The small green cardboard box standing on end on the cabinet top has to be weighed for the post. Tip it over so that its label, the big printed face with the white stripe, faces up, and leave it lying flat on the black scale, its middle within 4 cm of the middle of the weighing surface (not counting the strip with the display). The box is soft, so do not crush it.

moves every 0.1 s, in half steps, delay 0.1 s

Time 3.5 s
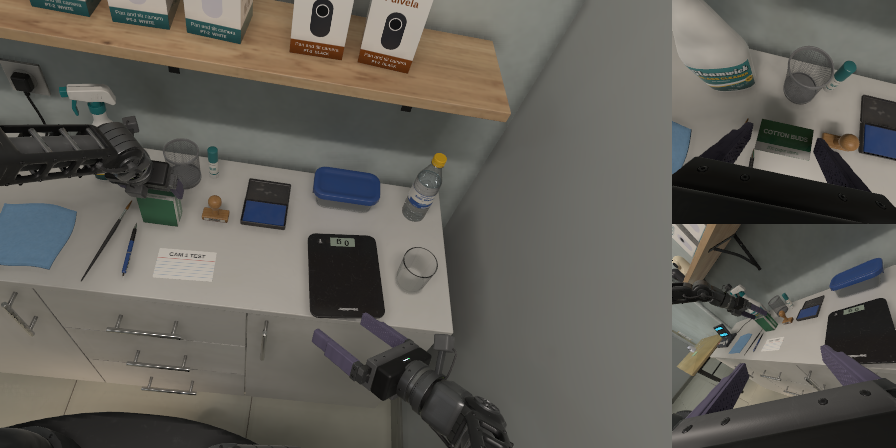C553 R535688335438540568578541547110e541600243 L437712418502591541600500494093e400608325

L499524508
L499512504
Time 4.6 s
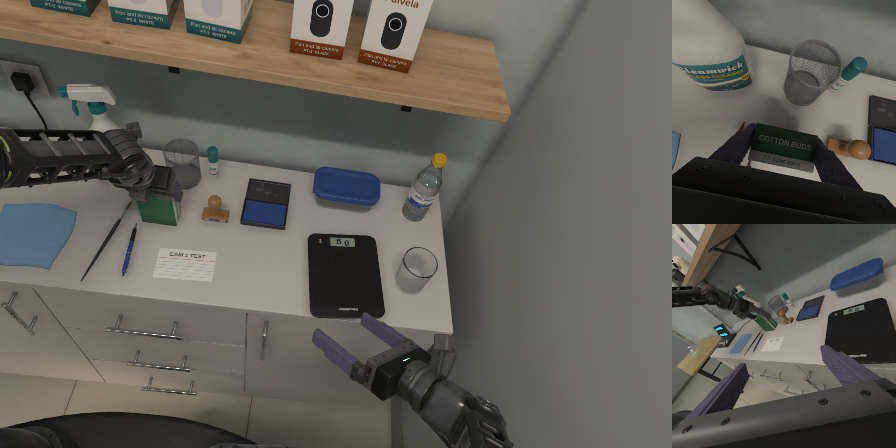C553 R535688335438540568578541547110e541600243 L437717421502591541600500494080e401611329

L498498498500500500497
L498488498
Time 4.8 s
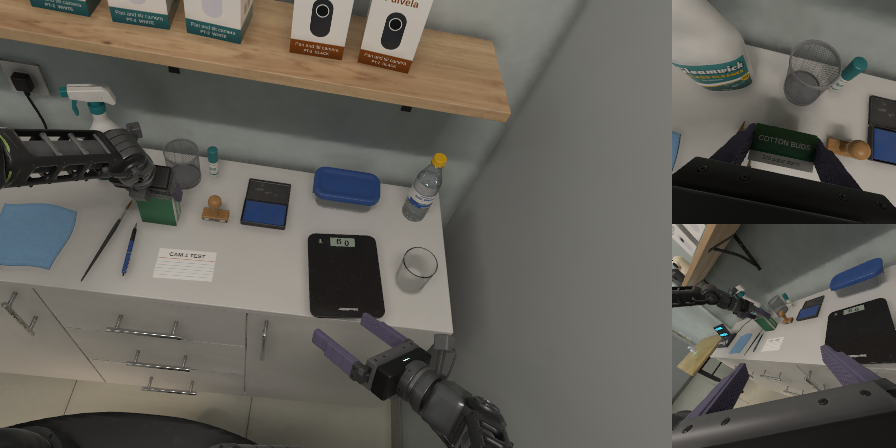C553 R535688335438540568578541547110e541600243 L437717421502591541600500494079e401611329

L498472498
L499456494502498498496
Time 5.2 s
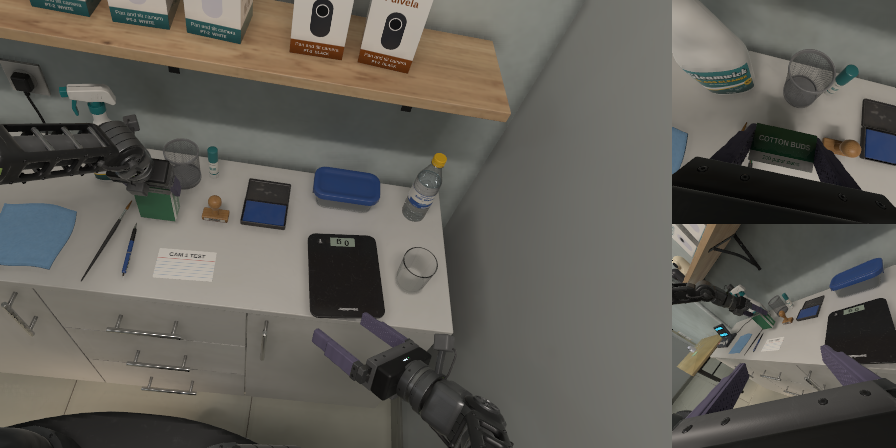C553 R535688335438540568578541547110e541600243 L437711420503591542600499495079e400609327

L497432477500500500490
L498436473
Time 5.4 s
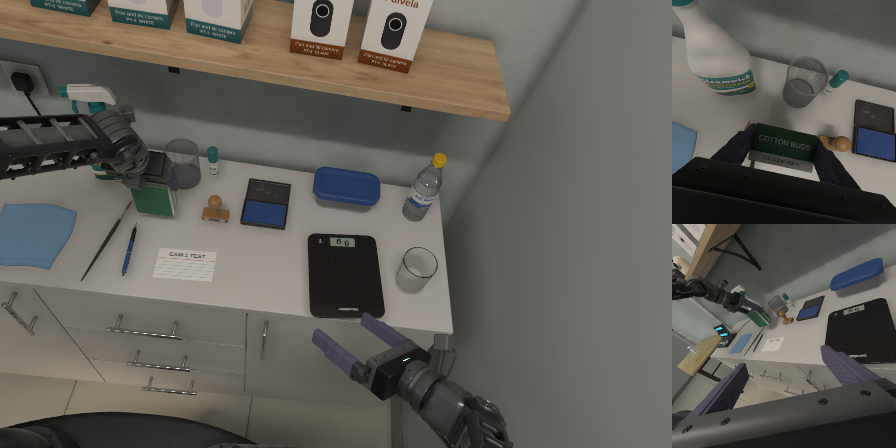C553 R535688335438540568578541547110e541600243 L436703418503591542600499495079e398606323

L496446471500500502509
L497464479
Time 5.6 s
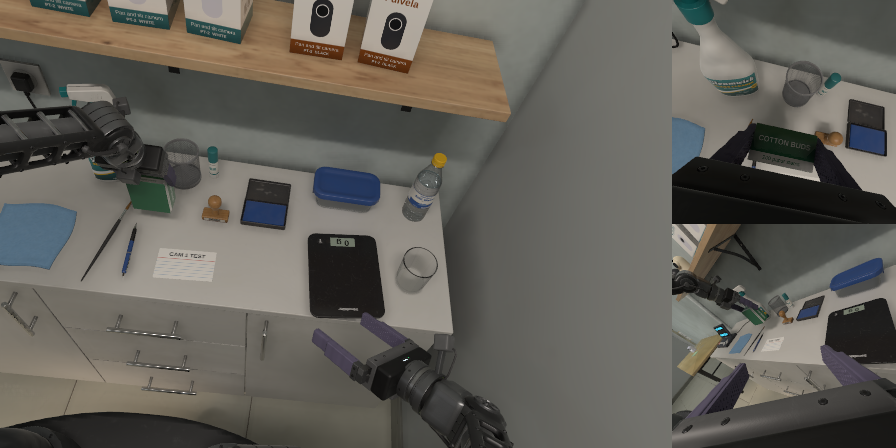C553 R535688335438540568578541547110e541600243 L436696415503591542600499495079e397603319

L499484490
hold
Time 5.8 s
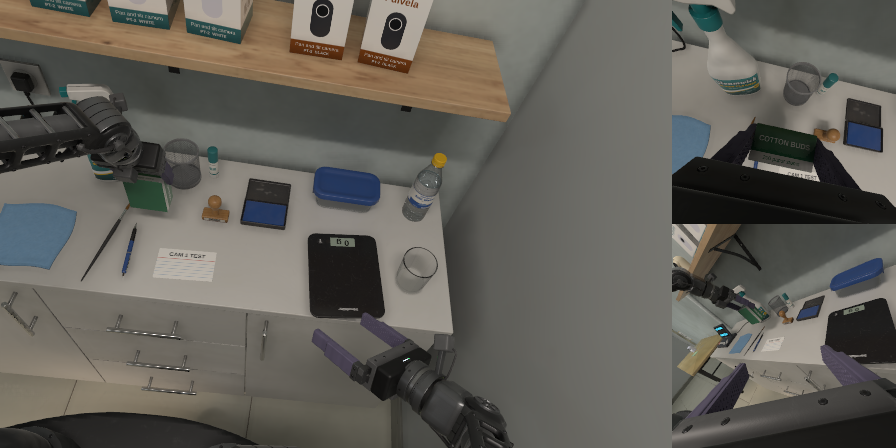C553 R535688335438540568578541547110e541600243 L436693413502591542600500495078e396601316

hold
hold
hold
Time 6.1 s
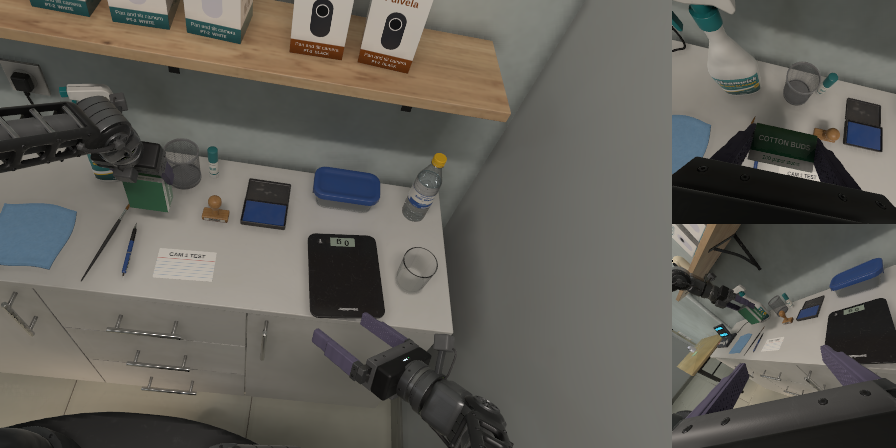C553 R535688335438540568578541547110e541600243 L436693413502591542600500495079e396601316

L529496492504508497500
L560492486507516495500
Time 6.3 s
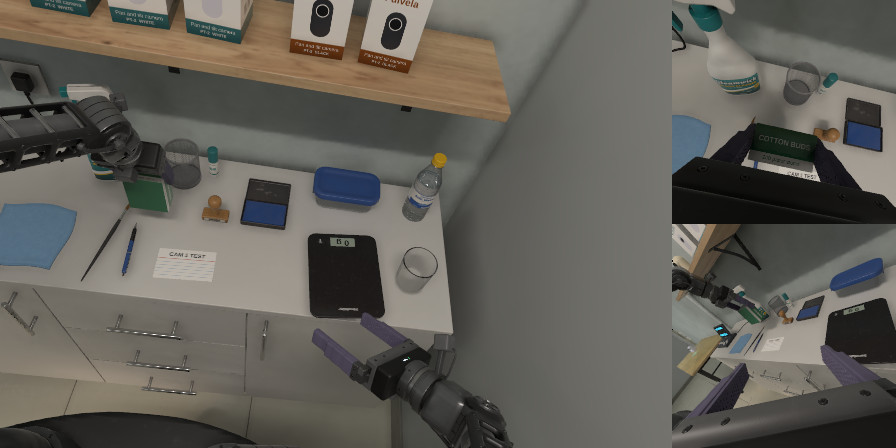C553 R535688335438540568578541547110e541600243 L437693413503591542600500494079e396601316

L583490481509522493500
L598494477512526489500
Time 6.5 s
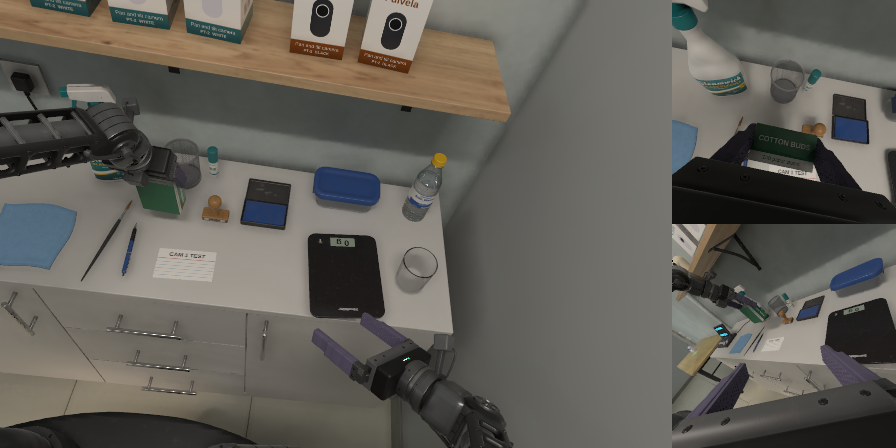C553 R535688335438540568578541547110e541600243 L445693411508589544599498487079e396601315

L604494476513530490500
L606494474513530490500
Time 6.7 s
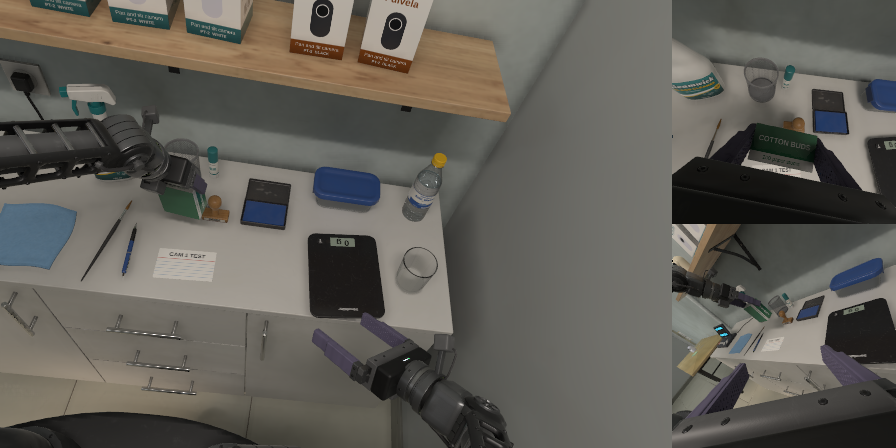C553 R535688335438540568578541547110e541600243 L457692409516587547597495476079e398600315

L606496474513528490500
L608496474514528488500
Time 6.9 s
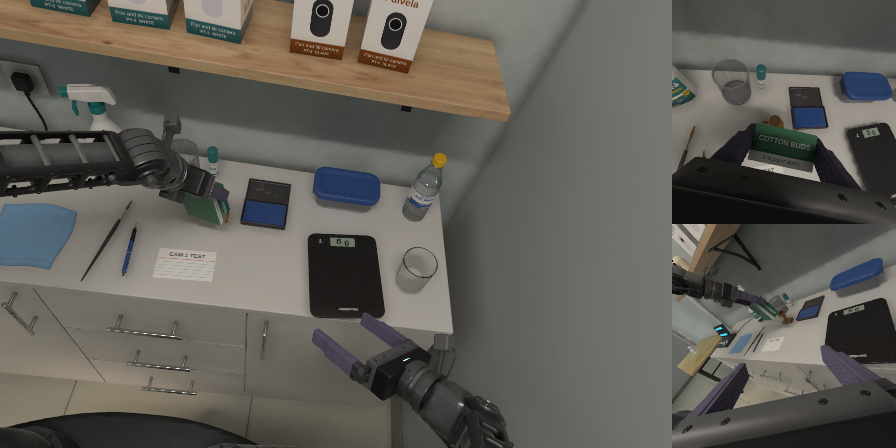C553 R535688335438540568578541547110e541600243 L469692406525583549593493465079e400600315

L608498474514530488500
L606500474513530490500
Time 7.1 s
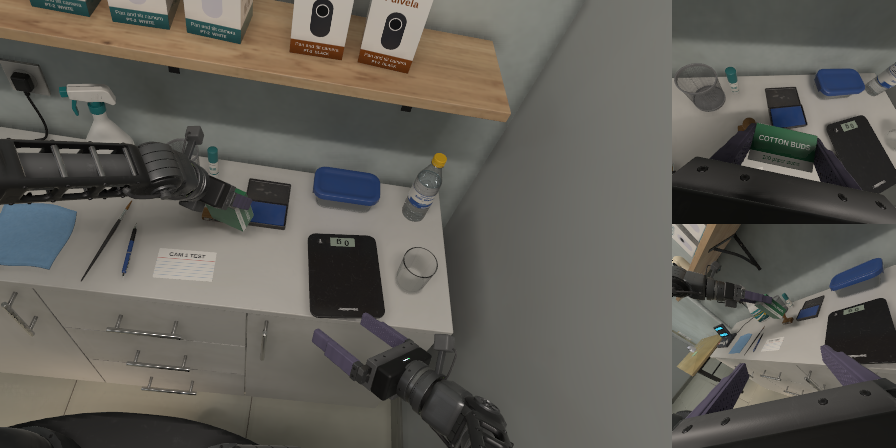C553 R535688335438540568578541547110e541600243 L481692404534580550588491454079e402600316

L604502474513530490500
L604502474513528490500e543510514
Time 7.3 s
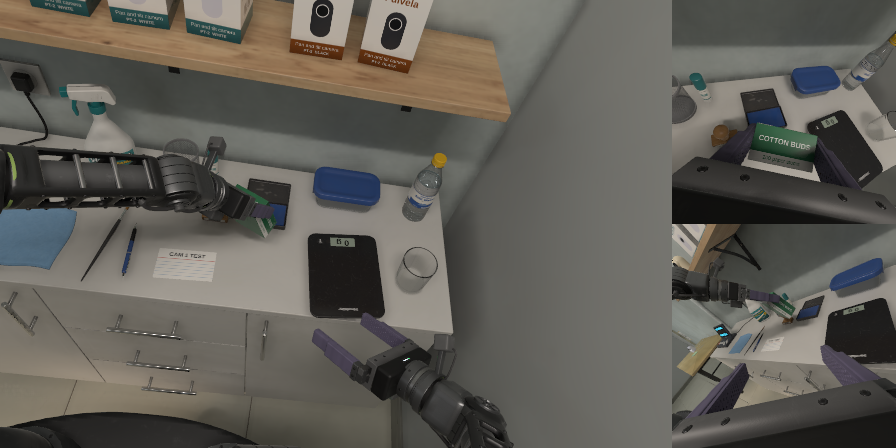C553 R535688335438540568578541547110e541600243 L494692401542576550582491444079e406601318

L604504474512528487500e549512513
L606506474512530487500
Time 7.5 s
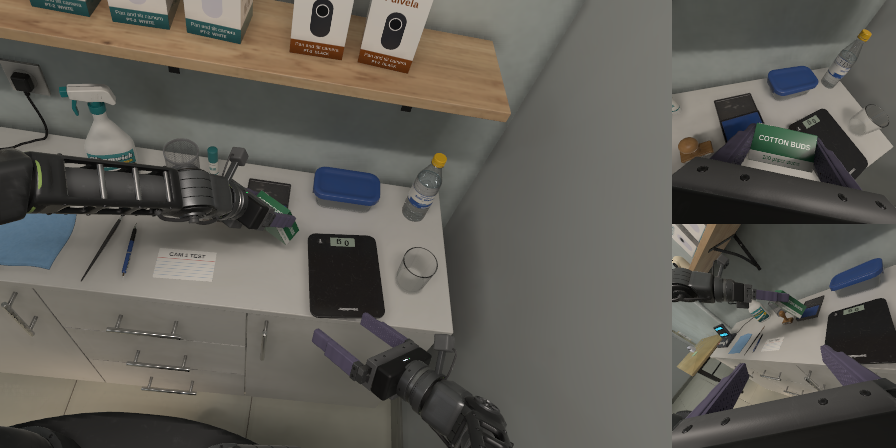C553 R535688335438540568578541547110e541600243 L506693398551572548575491435079e411603320

L604508474513530490500
L603510471515528490500
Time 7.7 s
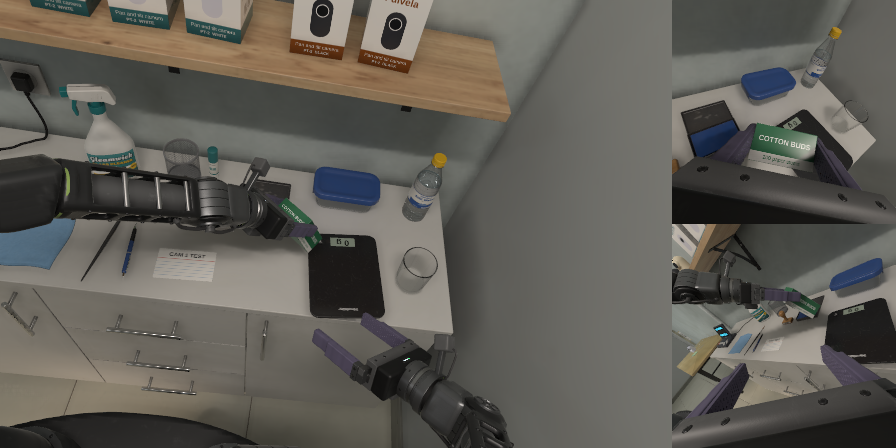C553 R535688335438540568578541547110e541600243 L518694395559567545567491426079e416605322

L600514473514528488500
L600518473514530488500
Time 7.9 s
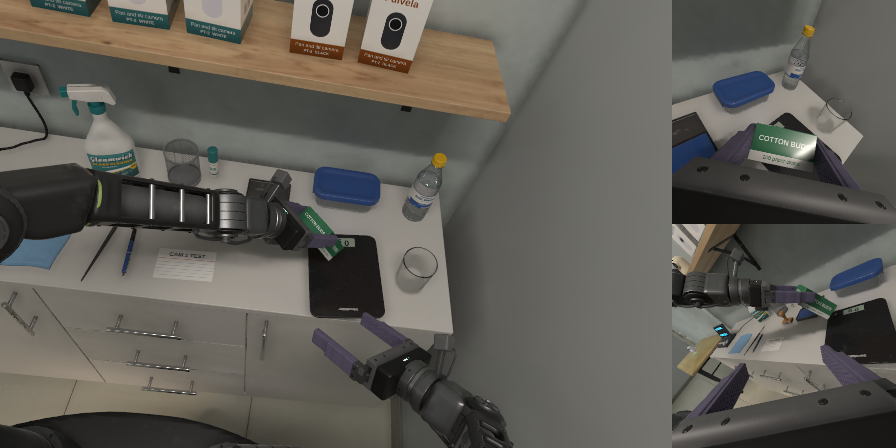C553 R535688335438540568578541547110e541600243 L530696392566562541558493419079e423607323

L594528476513528490500
L586534475513526490500
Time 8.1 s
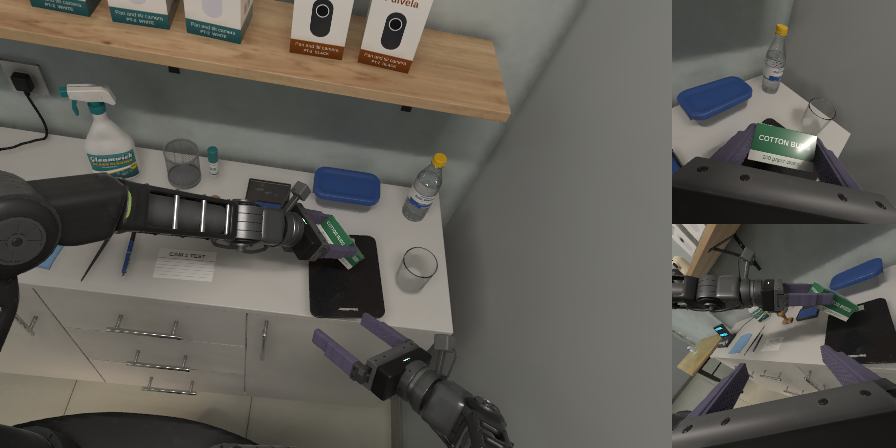C553 R535688335438540568578541547110e541600243 L541698389573558536548495412079e430611325

L567538479512524489500e550548515
L546538486509518491500e534546519
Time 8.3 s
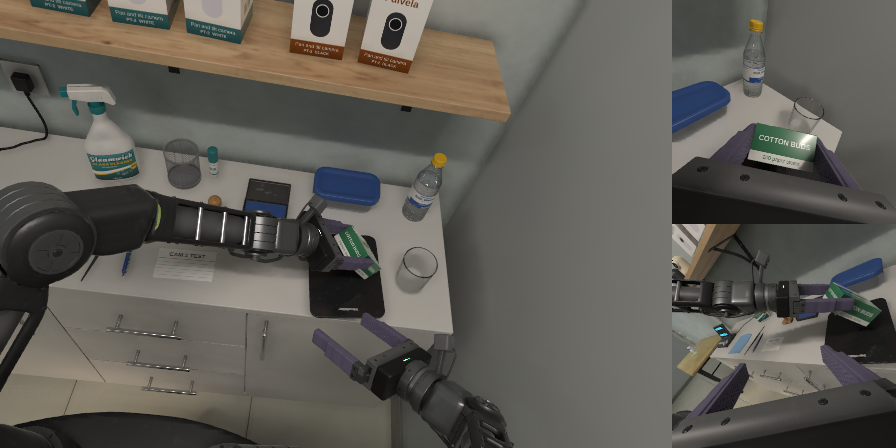C553 R535688335438540568578541547110e541600243 L550703386578554531538497408079e438616326

L519536494507510495500e525534511
L503532494504506497500e518520504
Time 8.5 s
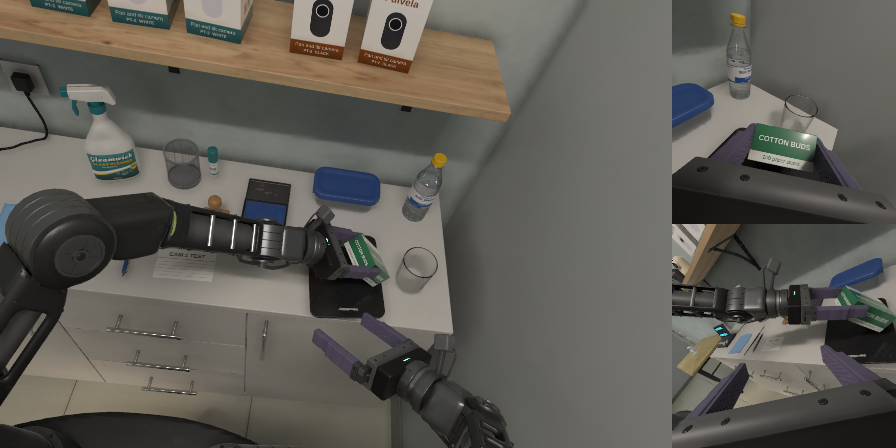C553 R535688335438540568578541547110e541600243 L555708385582551528533499405079e441622328

L485522494e508504499
L471516492500500498500
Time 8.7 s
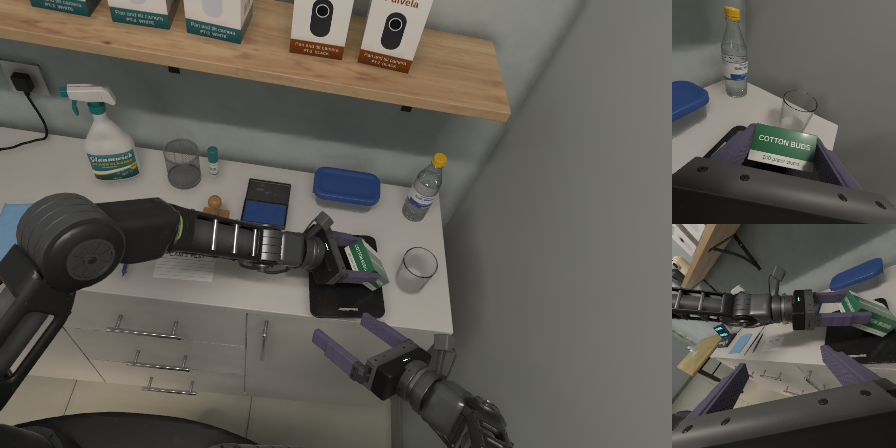C553 R535688335438540568578541547110e541600243 L555711384582550527531500405079e443624329

L463518489
L463526487500500500500
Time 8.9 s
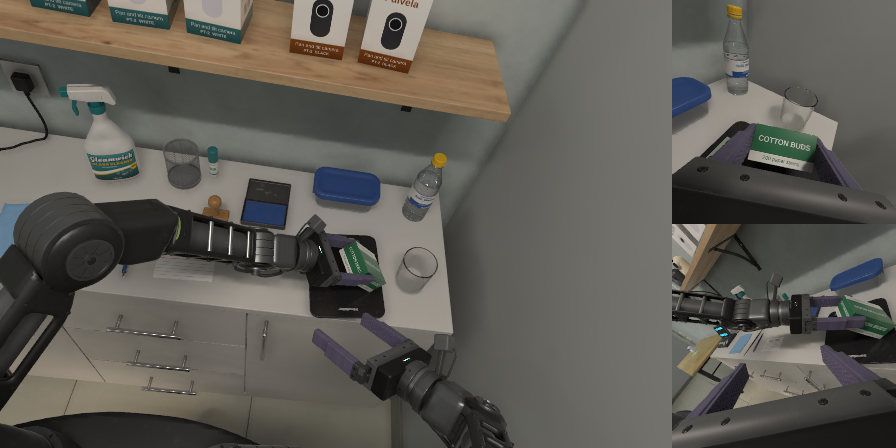C553 R535688335438540568578541547110e541600243 L551712383583549527531500405079e443623328

L465532487500500500500
L469536490500500500500
